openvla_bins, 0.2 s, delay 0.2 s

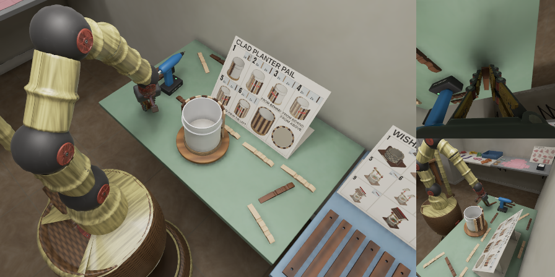R -253 -145 1251, -18 22 96, -90 37 -25, 19. Base. Camera 1001, 0 -55 -83

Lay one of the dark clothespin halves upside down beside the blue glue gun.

128 129 131 113 136 124 33 128 128 128
